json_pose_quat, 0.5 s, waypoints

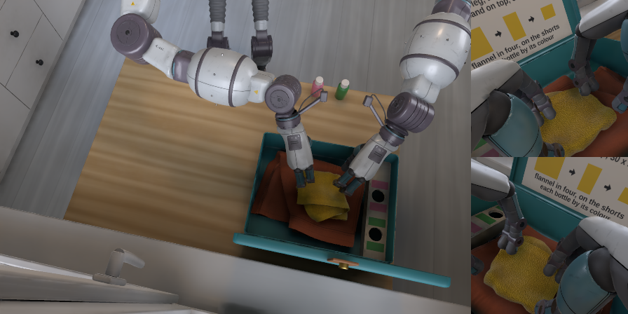R 848 203 857, 8 26 -96, 100 -1 8, 37, tips 21 29 153, 29 87 154, 6 86 154. L 868 306 855, 2 -29 -96, -89 43 -15, 37, tips 21 -29 153, 30 -87 154, 6 -86 154. Camera 1217 38 1873, -37 -4 -93, 0 100 -4
{"right": {"position": [0.848, 0.203, 0.857], "rotation": [0.065, -0.699, -0.701, -0.121], "gripper": 0.037, "thumb": [0.021, 0.029, 0.153], "index": [0.029, 0.087, 0.154], "middle": [0.006, 0.086, 0.154]}, "left": {"position": [0.868, 0.306, 0.855], "rotation": [0.071, 0.520, -0.841, 0.130], "gripper": 0.037, "thumb": [0.021, -0.029, 0.153], "index": [0.030, -0.087, 0.154], "middle": [0.006, -0.086, 0.154]}}

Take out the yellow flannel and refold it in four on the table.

{"right": {"position": [0.838, 0.170, 0.920], "rotation": [0.030, -0.679, -0.731, -0.052], "middle": [0.006, 0.087, 0.155]}, "left": {"position": [0.859, 0.339, 0.915], "rotation": [0.030, 0.476, -0.877, 0.055], "gripper": 0.040, "thumb": [0.021, -0.027, 0.153], "index": [0.030, -0.089, 0.154], "middle": [0.006, -0.089, 0.154]}}
